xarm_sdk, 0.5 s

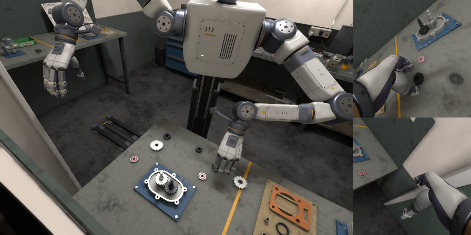R 389 -489 271, 0 0 -100, 100 0 0, 96, tips 15 -12 123, 21 106 124, 4 106 125, -13 107 122, -28 104 102. L 431 81 45, 0 0 -100, -96 26 0, 55, tips 14 -11 124, 21 -82 126, 4 -82 126, -12 -82 122, -28 -84 109. Base. Camera 843 -54 607, -74 -9 -66, -18 98 7
right.set_servo_cartesian([389.3, -489.0, 270.6, 179.9, 0.0, 90.0])
right.set_gripper_position(850)
right.move_thumb(14.9, -12.0, 123.1)
right.move_index(21.1, 105.6, 124.2)
right.move_middle(3.9, 106.3, 125.3)
right.move_ring(-12.6, 106.7, 121.6)
right.move_little(-28.1, 104.4, 102.2)
left.set_servo_cartesian([430.7, 81.2, 44.7, 180.0, -0.1, -105.3])
left.set_gripper_position(489)
left.move_thumb(14.5, -11.4, 124.2)
left.move_index(20.9, -81.6, 125.6)
left.move_middle(3.5, -81.9, 125.6)
left.move_ring(-12.3, -82.2, 121.9)
left.move_little(-28.0, -83.7, 109.1)
base.move(0.0, 0.0, 0.0)

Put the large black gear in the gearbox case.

right.set_servo_cartesian([389.2, -488.9, 270.5, 180.0, 0.0, 90.0])
left.set_servo_cartesian([431.0, 80.2, 21.8, 180.0, -0.1, -105.2])
left.set_gripper_position(445)
left.move_thumb(14.6, -12.5, 124.2)
left.move_index(20.9, -80.6, 125.6)
left.move_middle(3.5, -80.9, 125.6)
left.move_ring(-12.3, -79.2, 121.9)
left.move_little(-28.0, -81.7, 109.1)
base.move(0.0, -0.1, 0.0)
